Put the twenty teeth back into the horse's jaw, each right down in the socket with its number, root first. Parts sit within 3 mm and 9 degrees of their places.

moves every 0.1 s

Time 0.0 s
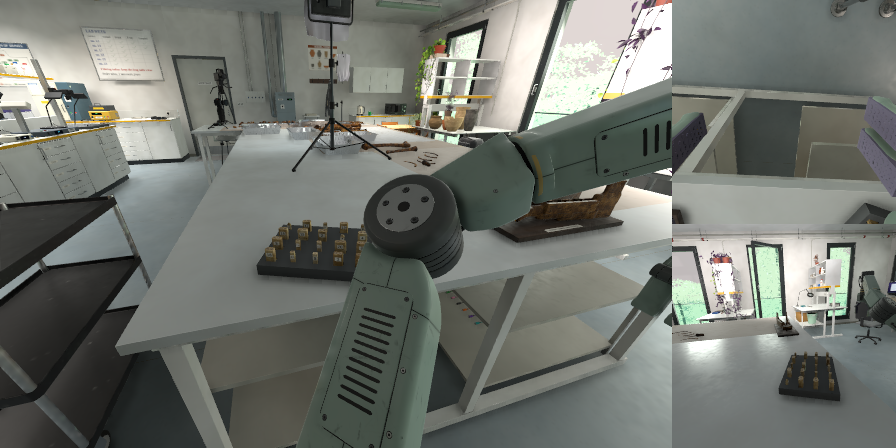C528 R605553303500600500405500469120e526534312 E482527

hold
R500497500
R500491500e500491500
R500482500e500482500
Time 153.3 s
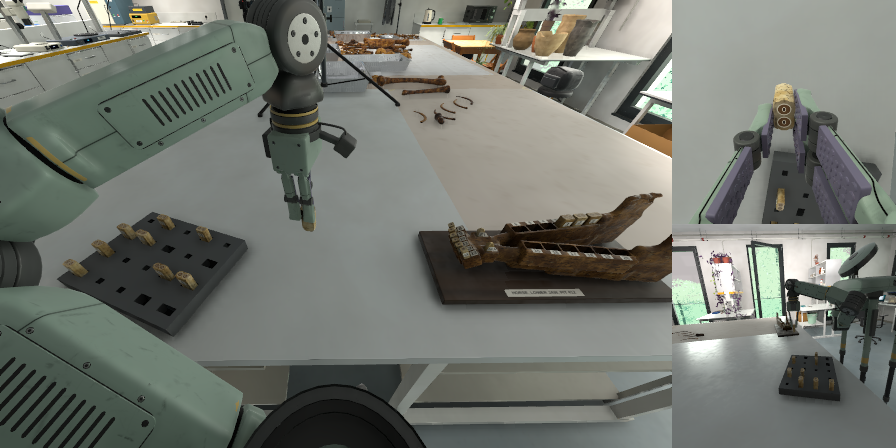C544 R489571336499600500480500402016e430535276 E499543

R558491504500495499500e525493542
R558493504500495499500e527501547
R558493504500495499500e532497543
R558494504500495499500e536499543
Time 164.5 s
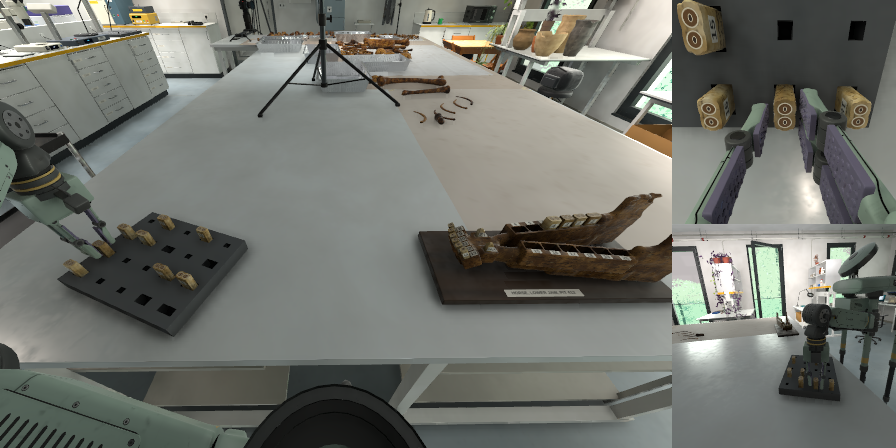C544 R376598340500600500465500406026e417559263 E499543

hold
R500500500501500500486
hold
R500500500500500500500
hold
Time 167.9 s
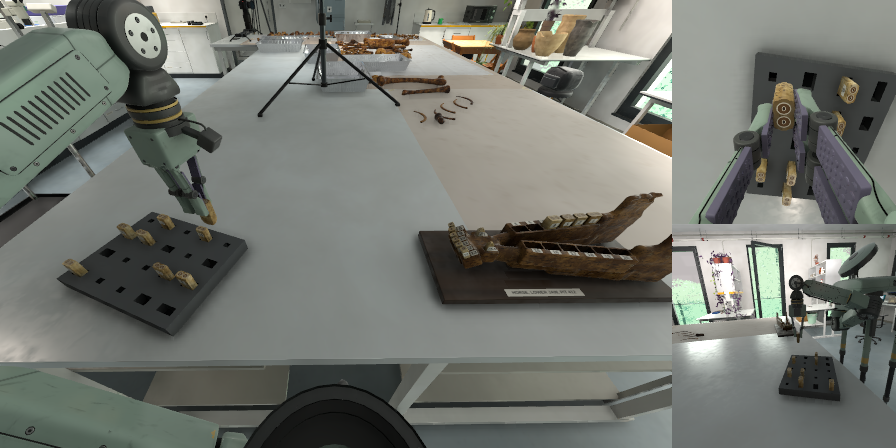C544 R443571341499600500478500402016e422542258 E499543

R560492501500496499500e505495519
R560493501500496499500e507494522
R560493501500496499500e509493524
R560494501500496499500
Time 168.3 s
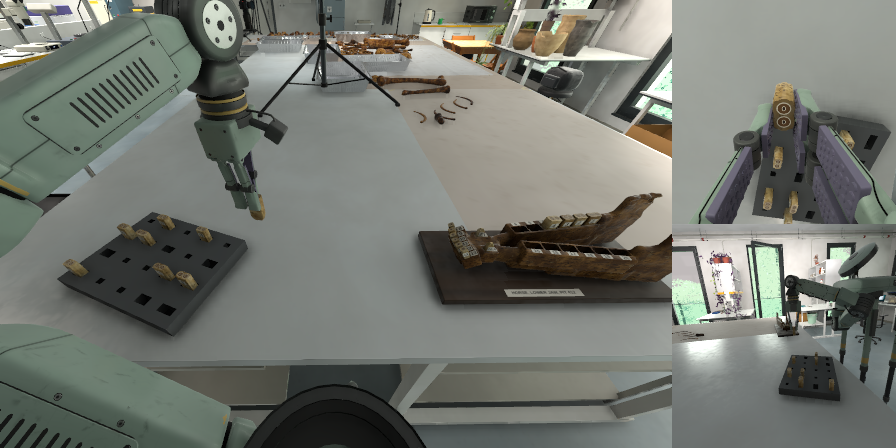C544 R468568341499600500484500401016e425540267 E499543

R560494501500496499500
R560495501500496499500
R560495501500496499500e519488530
R560496501500497499500e521494536
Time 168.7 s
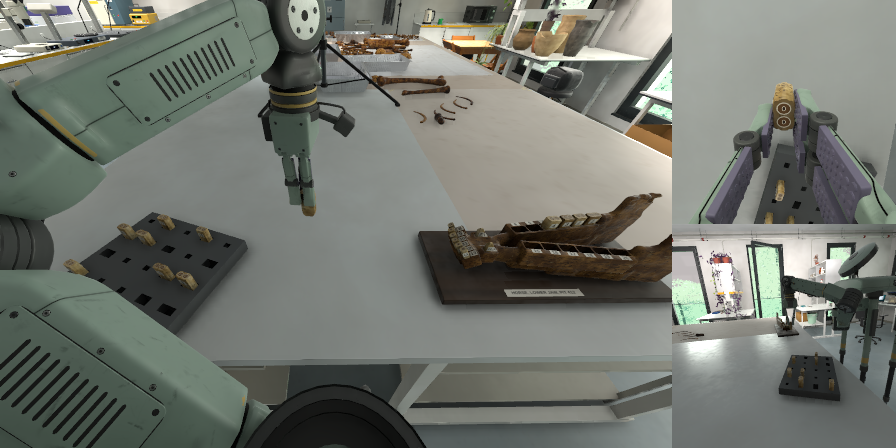C544 R489566342499600500489500401016e432534278 E499543

R560496501500497499500e522499541
R560497501500496499500e526499542
R560497501500496500500e529500542
R560499501500496500500e534499541
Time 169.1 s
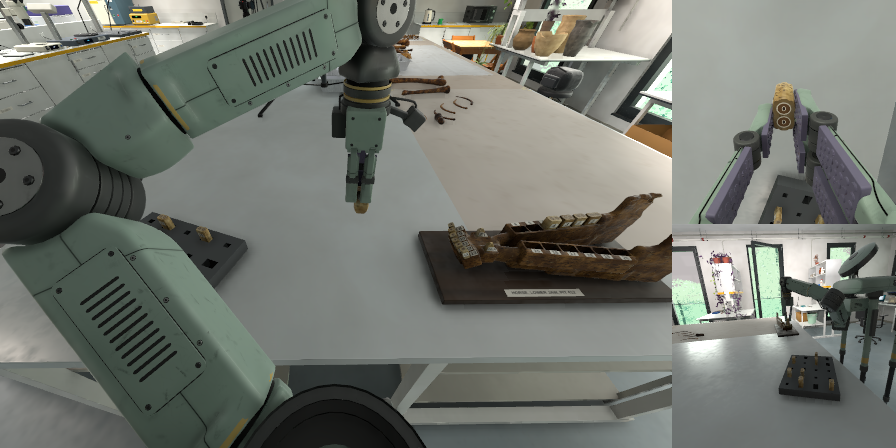C544 R517565342499600500495500400016e443533295 E499543

R559499501500496499500e536501539
R560499501500496499500e540502538
R559499501500496499500e543499533
R559500501501496499500e545502532
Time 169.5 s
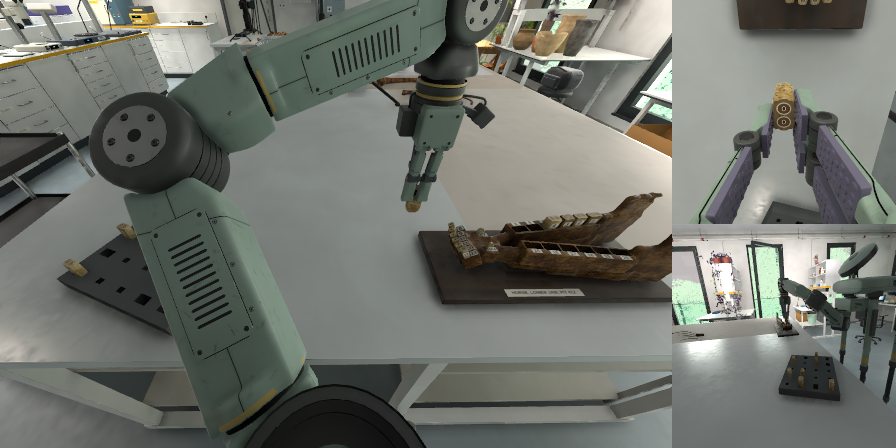C544 R541564342499600499501499400016e460532310 E499543

R559500500501497499500e547501528
R559500501500497500500e550499523
R558500501500496500500e553504522
R559500501501496499500e554506519
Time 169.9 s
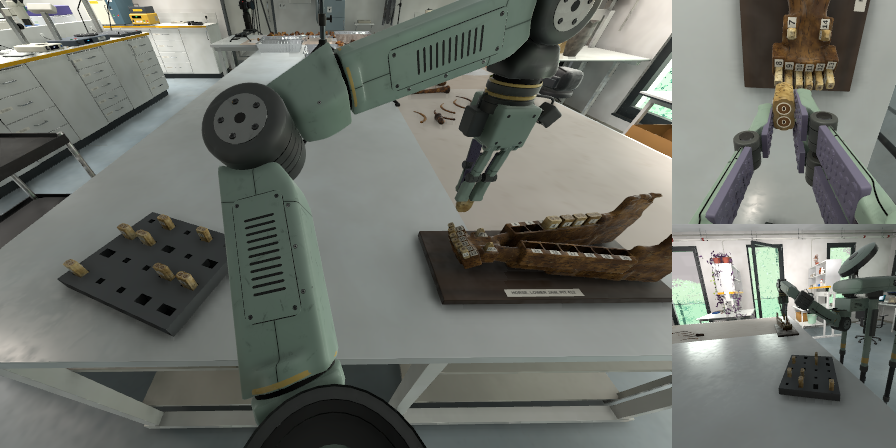C544 R566564342499600499506499400016e481533321 E499543

R560501501501496499500
R559500502501496499500
R558500501501496499500
R557503501501497499500
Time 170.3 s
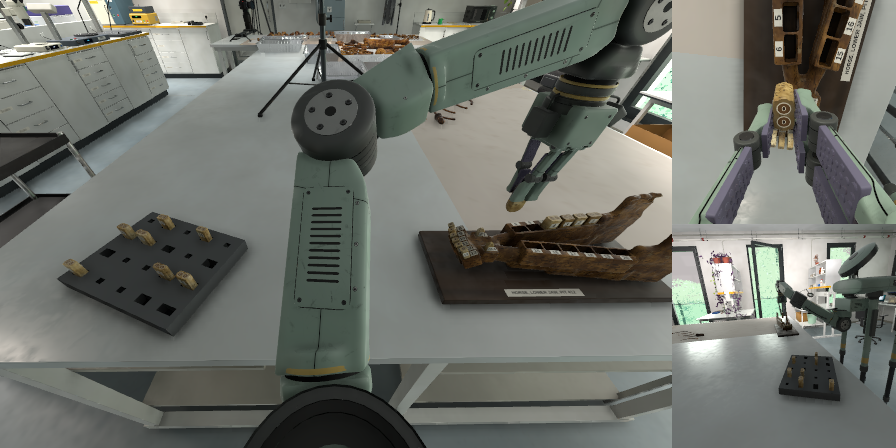C544 R590565343499600499512499401016e504533324 E499543

R553507502501498499500
R539511502500498499500
R525513502
R511509502
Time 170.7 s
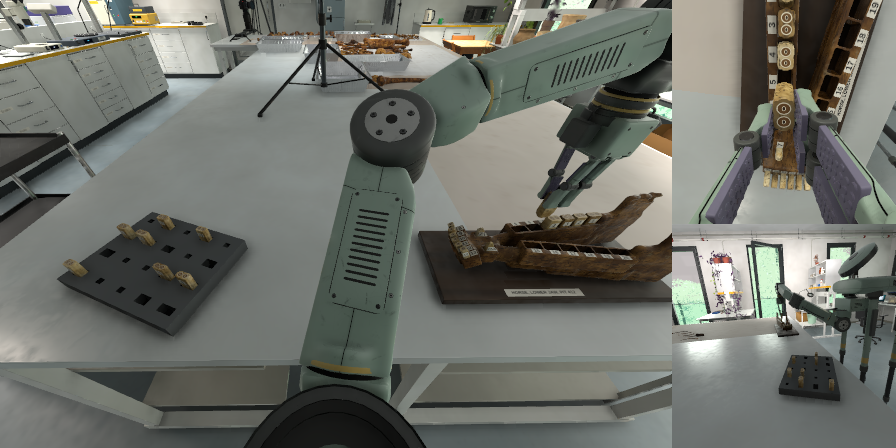C544 R605569343500600499514499401016e521535324 E499543

R503504501
hold
hold
R499506500
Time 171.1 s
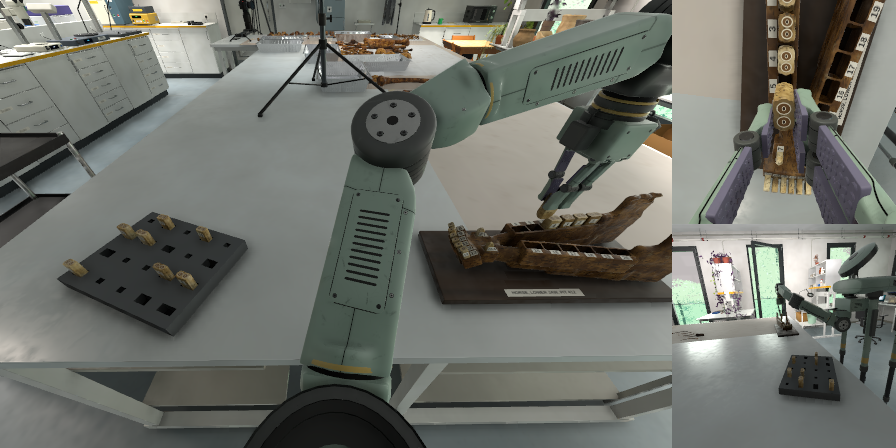C544 R605570343500600500514500401016e521536324 E499543

R499513499501501500500
R499515499
R499513499
R500511500
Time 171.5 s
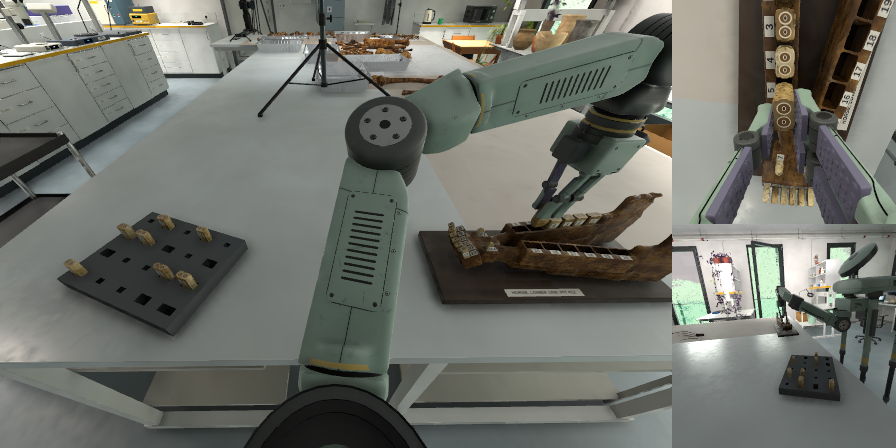C544 R605575343500600501513501401016e519538325 E499543

R500511500
R500513500
R500516500
R500515500
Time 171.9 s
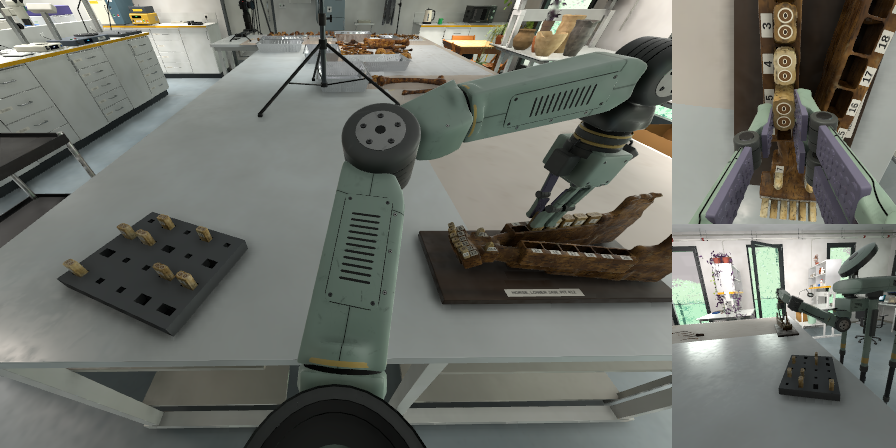C544 R605581343500600500513500401016e518540327 E499543

R500512500
R500508500
R500504500
hold
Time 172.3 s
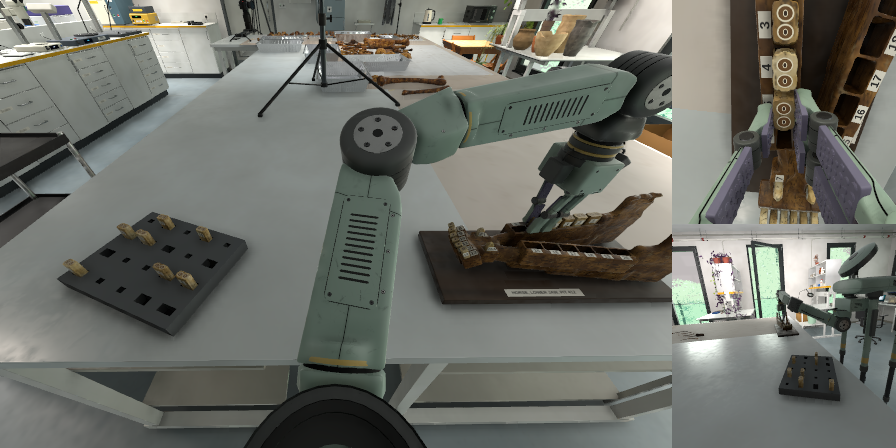C544 R605584343500600500513500401016e517541328 E499543

hold
R500501500500500500510
hold
hold
hold
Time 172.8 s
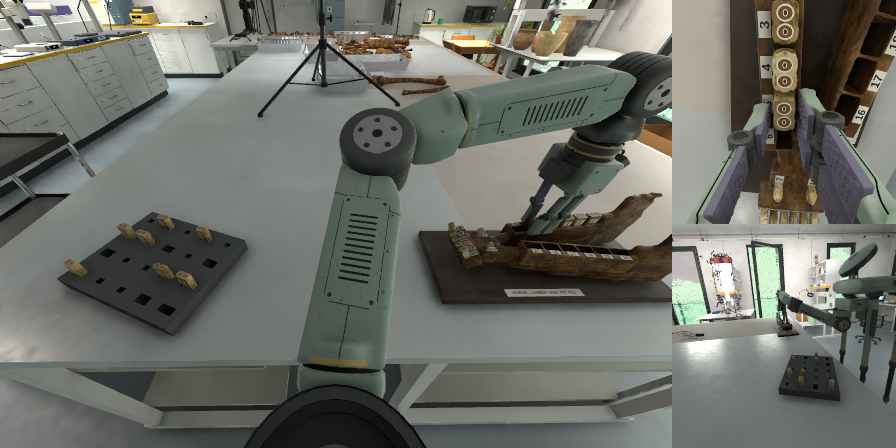C544 R605584343500600500513500401026e517541328 E499543

R500498500
R500488500
R498478500
R488476498
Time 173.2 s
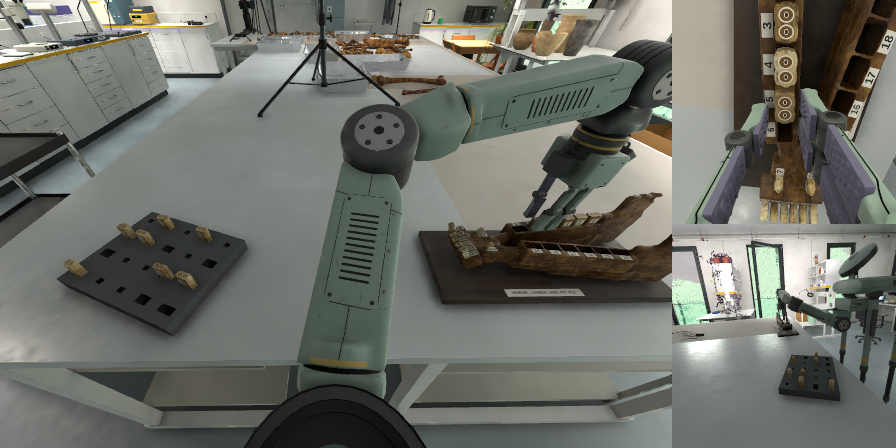C544 R604580343500600500513500401026e518540327 E499543

R476482496500501500500
R461488495500503500500
R450493494500504501500
R444497493499505501500
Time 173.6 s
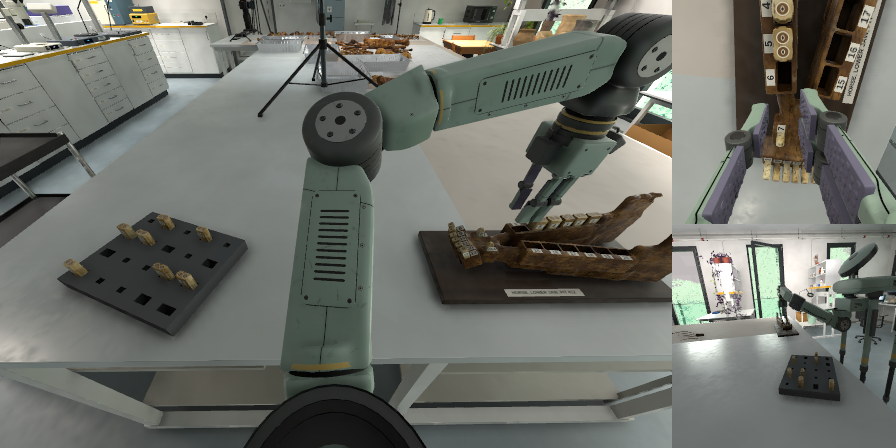C544 R590574341500600501510501400026e504536326 E499543

R442499492499505500500
R442500492499505500500
R442501492499504501500
R441502493499505501500
